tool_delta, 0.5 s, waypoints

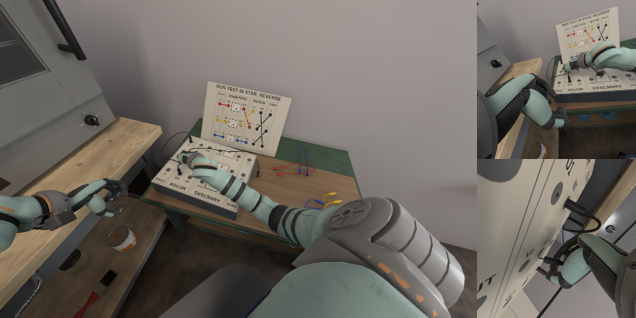R -158 502 469, 3 39 92, -100 10 -1, 2, tips 14 28 90, 16 47 92, 6 38 53. L -245 389 180, 47 88 8, 17 0 -98, 11, tips 14 -22 90, 14 -57 92, 6 -36 62. Base. Head -36 41. Camera 614, 7 75 66, 100 -9 0

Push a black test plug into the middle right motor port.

R492499496500500500498t502505498i501495497m500500500 L500500500500500500499t500500500i500500500m500500500 B500500500 E500500
